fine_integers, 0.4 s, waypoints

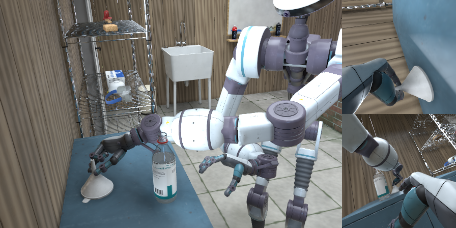R 545 -161 -11, 93 -24 -28, -4 -82 57, 102, tips 21 -3 153, 30 119 155, 6 119 154. L 809 -507 85, 91 -10 -41, 10 99 -1, 1, tips 22 -43 153, 25 -75 154, 9 -54 85. Camera 1364 171 638, -78 -49 -39, -52 85 -4
54530,-16097,-1104,21363,4149,14679,10215,2137,-329,15305,2971,11946,15452,597,11908,15404,80900,-50676,8502,974,19883,-732,71,2192,-4344,15264,2483,-7538,15420,888,-5373,8547

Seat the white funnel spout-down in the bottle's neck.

54543,-16125,-1089,21365,4149,14678,10240,2143,-319,15308,2977,11982,15434,599,11926,15405,80901,-50672,8796,980,19893,-724,59,2383,-6489,14484,2775,-5500,14645,889,-5387,8020
